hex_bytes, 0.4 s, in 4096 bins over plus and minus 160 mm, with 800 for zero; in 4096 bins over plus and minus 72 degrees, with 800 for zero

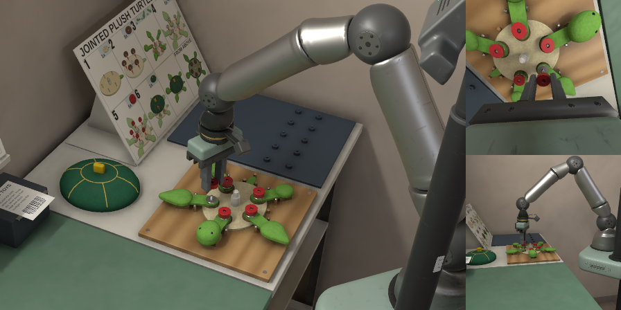R 23 1036 1258, 0 100 0, -74 0 -68, 26. Base. Camera 1104, 4 61 79, 100 -6 0

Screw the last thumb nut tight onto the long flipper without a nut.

8008018E0800800800FFF800800800
